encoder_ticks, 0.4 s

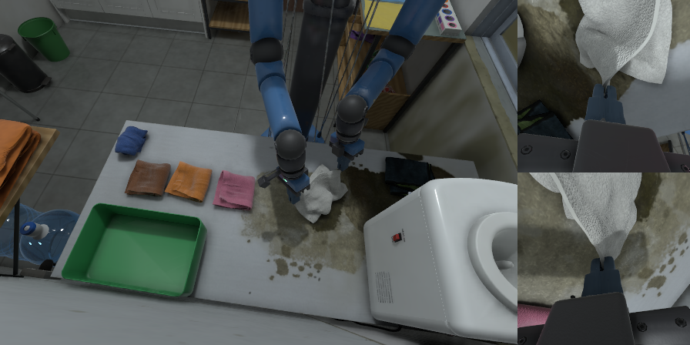R joints -18 11 82 7 -76 -115, 536 -35 836, 24 21 -95, 70 64 32, 3. L joints -28 -9 105 -17 -90 -19, 393 120 836, 23 21 -95, -70 -65 -31, 2. Torso joints 753. Base. Camera 824 -121 1540, -45 -5 -89, -15 99 2
1839,2173,2982,2132,1182,740,3,1724,1941,3247,1856,1028,1827,2,753,0,0,2048

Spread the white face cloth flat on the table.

1878,2131,3149,2117,1103,839,0,1728,1978,3324,1837,976,1674,0,753,0,0,2048
